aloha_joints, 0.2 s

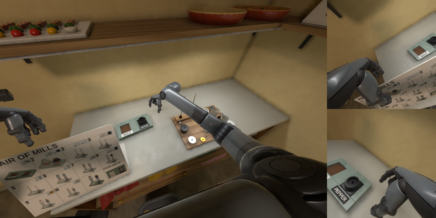R joints 36 30 -31 82 54 -62 12, 660 -112 111, -16 24 -96, 90 43 -4, 45, tips 16 4 123, 27 89 125, 6 43 75, -13 40 66. L joints 57 115 -54 114 -78 72 -146, 434 356 338, -34 -9 -94, -90 -26 35, 59, tips 17 -9 124, 27 -85 125, 6 -85 125, -16 -85 121. Torso joints 771. Base. Head -16 47. Camera 127 -22 676, 66 -19 -73, -28 -96 0
[0.994, 2.009, -0.950, 1.983, -1.367, 1.259, -2.542, 0.62, 0.017, -0.009, 0.124, 0.027, -0.085, 0.125, 0.006, -0.085, 0.125, -0.016, -0.085, 0.121, 0.629, 0.529, -0.542, 1.438, 0.938, -1.081, 0.205, 0.47, 0.016, 0.004, 0.123, 0.027, 0.089, 0.125, 0.006, 0.043, 0.075, -0.013, 0.040, 0.066, 0.771, 0.000, 0.000, 0.000, -0.280, 0.820]

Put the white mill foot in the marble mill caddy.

[0.994, 2.009, -0.950, 1.983, -1.367, 1.260, -2.542, 0.62, 0.017, -0.009, 0.124, 0.027, -0.085, 0.125, 0.006, -0.085, 0.125, -0.016, -0.085, 0.121, 0.664, 0.600, -0.491, 1.371, 1.083, -1.119, -0.001, 0.48, 0.017, 0.004, 0.123, 0.027, 0.089, 0.125, 0.006, 0.043, 0.075, -0.013, 0.040, 0.066, 0.771, 0.000, 0.000, 0.000, -0.279, 0.820]
